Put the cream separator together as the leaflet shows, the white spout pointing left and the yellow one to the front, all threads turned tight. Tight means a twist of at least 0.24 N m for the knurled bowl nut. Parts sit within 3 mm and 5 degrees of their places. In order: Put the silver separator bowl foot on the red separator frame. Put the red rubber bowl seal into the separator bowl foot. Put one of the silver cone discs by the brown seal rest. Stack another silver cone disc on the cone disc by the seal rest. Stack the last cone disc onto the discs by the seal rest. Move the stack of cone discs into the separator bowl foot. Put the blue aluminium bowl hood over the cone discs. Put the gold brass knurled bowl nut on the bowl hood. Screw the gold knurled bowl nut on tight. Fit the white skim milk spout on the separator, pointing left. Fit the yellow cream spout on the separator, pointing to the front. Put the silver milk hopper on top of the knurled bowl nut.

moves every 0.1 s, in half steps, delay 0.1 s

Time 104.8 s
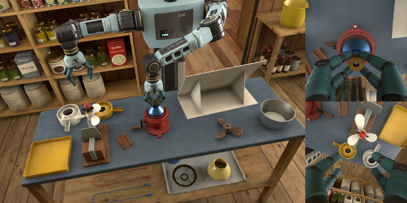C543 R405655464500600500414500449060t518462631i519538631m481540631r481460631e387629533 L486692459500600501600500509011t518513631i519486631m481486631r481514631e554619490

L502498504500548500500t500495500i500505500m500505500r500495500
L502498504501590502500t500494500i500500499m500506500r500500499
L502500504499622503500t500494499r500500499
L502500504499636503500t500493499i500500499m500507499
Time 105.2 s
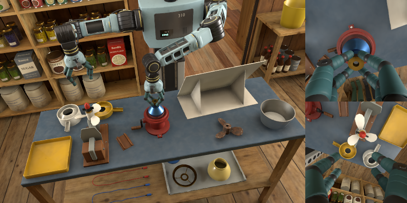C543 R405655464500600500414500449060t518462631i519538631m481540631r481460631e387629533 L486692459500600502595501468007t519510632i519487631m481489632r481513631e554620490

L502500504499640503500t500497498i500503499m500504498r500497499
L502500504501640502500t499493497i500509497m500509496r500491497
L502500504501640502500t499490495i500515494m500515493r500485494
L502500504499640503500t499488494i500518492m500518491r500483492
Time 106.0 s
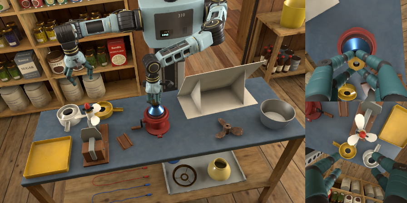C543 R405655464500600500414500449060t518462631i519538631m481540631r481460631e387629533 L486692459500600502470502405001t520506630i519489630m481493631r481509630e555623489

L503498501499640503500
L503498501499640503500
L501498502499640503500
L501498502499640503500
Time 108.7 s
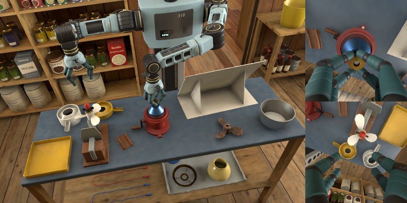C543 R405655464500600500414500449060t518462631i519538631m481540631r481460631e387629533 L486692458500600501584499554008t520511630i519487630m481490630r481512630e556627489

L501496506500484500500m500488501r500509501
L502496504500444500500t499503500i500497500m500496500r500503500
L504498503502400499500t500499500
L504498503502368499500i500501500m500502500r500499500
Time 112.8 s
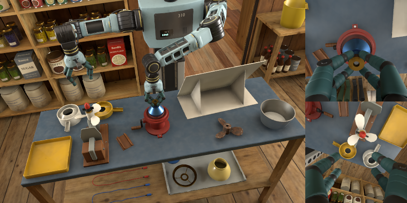C543 R405655464500600500414500449060t518462631i519538631m481540631r481460631e387629533 L486692459500600501600500507008t519512632i519488632m481487632r481514632e554619490

L504500503499622503500t500492496i500513494m500513494r500487494
L502498504499636503500t499490495i500517492m500517492r500483492
L502498504499638503500
L502498504499640503500t499493497i500514493m500514493r500486494
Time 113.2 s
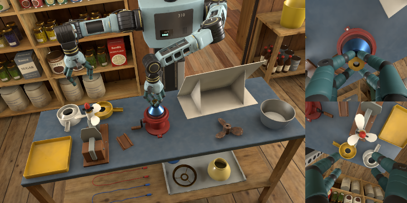C543 R405655464500600500414500449060t518462631i519538631m481540631r481460631e387629533 L486692459500600502586501448002t520509630i519491631m481491631r481511630e555621490

L504496503498640501500
L501496502498640501500
L501496502498640501500
L501498502499640503500
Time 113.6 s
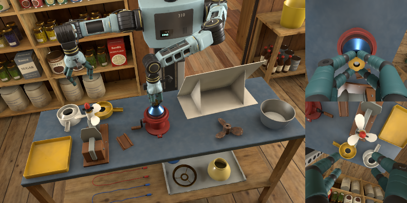C543 R405655464500600500414500449060t518462631i519538631m481540631r481460631e387629533 L486693459500600501510501400001t520509630i519492630m481491630r481511630e555623489

L501498502501640502500
L501496502499640503500
L501496502499640503500
L501496502499640503500
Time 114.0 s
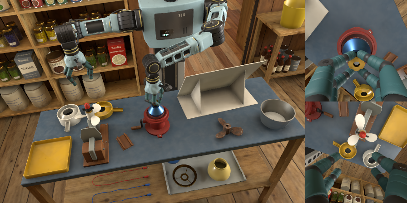C543 R405655464500600500414500449060t518462631i519538631m481540631r481460631e387629533 L486693459500600502442501419001t520509630i519492630m481491630r481510630e555624489

L501498502499640503500
L499496503499640503500
L500496504501640502500
L500496504501640502500
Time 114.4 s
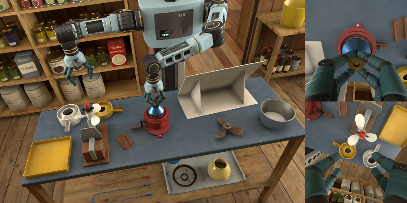C543 R405655464500600500414500449060t518462631i519538631m481540631r481460631e387629533 L486693459500600501400500498001t520509630i519492630m481491630r481510630e556625489

L500496504501640502500
L500496504499642503500
L500496504500642504500
L500496504502640504500
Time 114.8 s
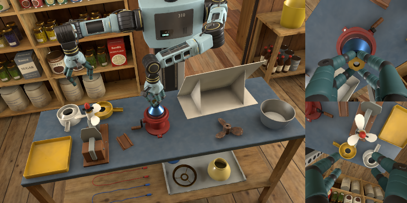C543 R405655464500600500414500449060t518462631i519538631m481540631r481460631e387629533 L486693459501600501424500565001t520509630i519492630m481491630r481510630e556626489

L500496504501640502500
L500496504501640502500
L501496506499640503500
L501496506499640503500
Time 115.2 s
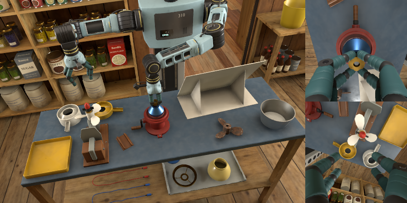C543 R405655464500600500414500449060t518462631i519538631m481540631r481460631e387629533 L486693458500600501507499600001t520509630i519492630m481491630r481510630e556627489

L503496505499640503500
L503496505501634502500
L503496505500596500500
hold
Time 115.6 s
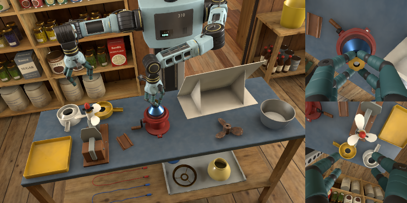C543 R404655464500600500414500449060t518462631i519538631m481540631r481460631e387629533 L486693459500600501571499571001t520509630i519492630m481491630r481510630e556627489

hold
hold
hold
hold
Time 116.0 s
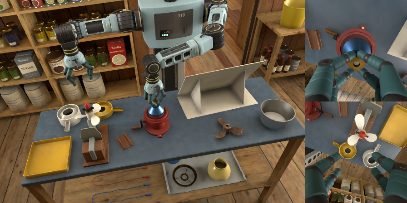C543 R405655464500600500414500449060t518462631i519538631m481540631r481460631e387629533 L486693459500600501585499553001t520509629i519491630m481491630r481510630e556627489

Lt499495497i500511494m500511494r500489494
Lt499501500i500502498m500502498r500497498
Lt499509501i500492500m500492500r500506500
L502496504500498500500t499511502i500489501m500489501r500509501
L502496504500494500500t499511501i500489501m500489501r500510501
L502496504500484500500t500506501i500491501m500491501r500509501
L504498503500444500500t500502500i500496500m500497500r500504500
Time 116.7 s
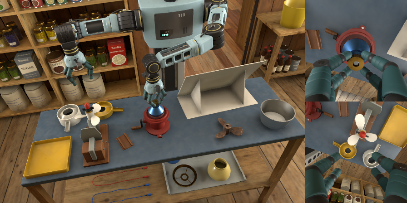C543 R405655464500600500414500449060t518462631i519538631m481540631r481460631e387629533 L486692459500600501584499554020t519519631i519483631m481482631r481517631e556627489

L504498503500400500500i500499500r500501500
L504500503499368498500t500499500i500501500m500501500r500499500
L502498504499356498500
L502498504499352498500
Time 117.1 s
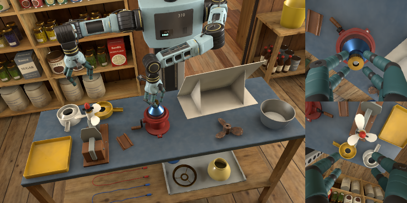C543 R405655464500600500414500449060t518462631i519538631m481540631r481460631e387629533 L486692459500600501540499591026t519521631i519479631m481479631r481521631e556627489

L502498504499350498500
L501500502499350498500
L501500502499350498500
L504498503500350500500
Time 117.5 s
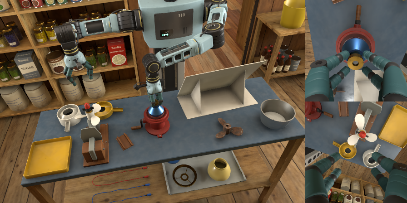C543 R405655464500600500414500449060t518462631i519538631m481540631r481460631e387629533 L486692459500600501455499589025t519520631i519480631m481480631r481521631e556626489

L504498503500350500500
L504498503499348498500
L502498504501348497500
L500498504501350497500
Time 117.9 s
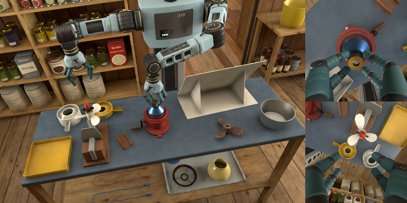C543 R405655464500600500414500449060t518462631i519538631m481540631r481460631e387629533 L486692459500600501402500521025t519520631i519480631m481480631r481521631e556626489

L502498504499350498500
L502498504499350498500e494490501
L504498503499350498500
L501498502501350497500
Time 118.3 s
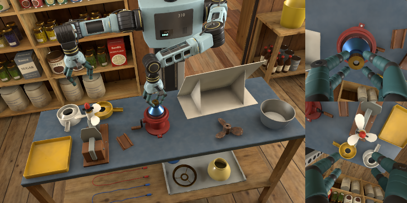C543 R405655464500600500414500449060t518462631i519538631m481540631r481460631e387629533 L486692459500600501415501447025t519520631i519480631m481480631r481521631e556625489

L502500504501350497500
L501500502501350497500
L504500503499350498500
L504498503499350498500
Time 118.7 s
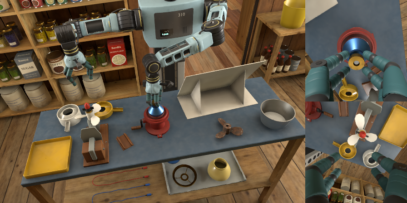C543 R405655464500600500414500449060t518462631i519538631m481540631r481460631e387629533 L486692459500600501488501401025t519520631i519480631m481480631r481521631e555623489

L504498503499350498500
L501498502499350498500
L502498504501350497500e488488504
L502498504502350499500
